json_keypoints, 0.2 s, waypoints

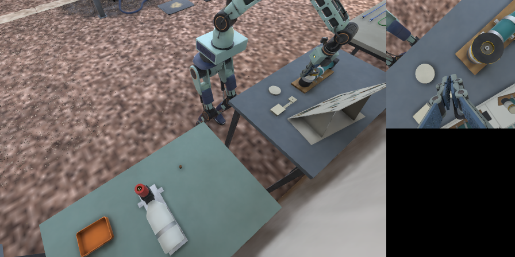R 508 213 982, -21 11 -97, 47 88 0, 4. Base. Camera 780 -755 1690, -43 29 -86, 59 81 -2
{"arm": {"points": [532.7, 200.1, 1098.8, 502.0, 202.6, 982.2, 513.3, 224.0, 982.2]}, "base": [0.0, 0.0, 0.000]}

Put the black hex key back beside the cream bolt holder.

{"arm": {"points": [551.9, 132.5, 1067.5, 504.3, 166.4, 962.2, 518.4, 180.6, 962.3]}}
